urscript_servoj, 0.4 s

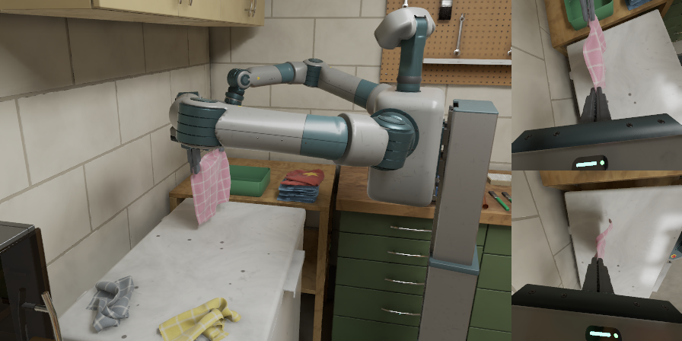R joints 106 30 -100 92 -77 68 148, 689 -77 274, 17 28 -94, -98 -2 -19, 2. L joints 100 37 -98 97 -80 61 -29, 687 101 244, 20 -40 -90, -98 -8 -19, 2. Torso joints 763. Base. Camera -34 1243 665, 38 -87 -30, -91 -40 1
servoj([1.8477, 0.5235, -1.7503, 1.6057, -1.3514, 1.1898, 2.5837]) # right
rq_move(251) # right
servoj([1.7512, 0.6518, -1.7080, 1.6877, -1.3994, 1.0648, -0.5126]) # left
rq_move(251) # left
set_torso([0.763])
set_base([0.000, 0.000, 0.0000])

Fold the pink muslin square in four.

servoj([1.7848, 0.5403, -1.7411, 1.5834, -1.3836, 1.0935, 2.5933]) # right
servoj([1.7921, 0.5816, -1.7350, 1.5897, -1.4087, 1.1722, -0.5751]) # left
rq_move(244) # left
set_base([0.000, 0.000, -0.0001])
